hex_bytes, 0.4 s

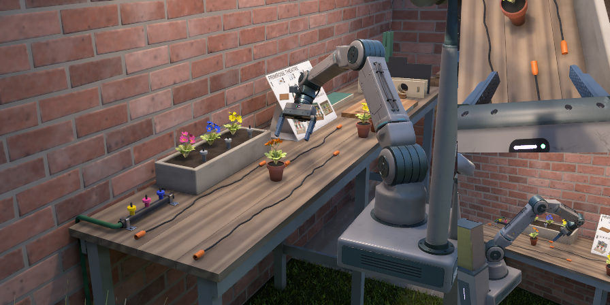R 209 577 1920, -36 77 -54, -83 1 56, 110. Base. Camera 681, -1 31 95, 100 4 0

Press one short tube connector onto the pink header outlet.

71D80190F800800800000800800800
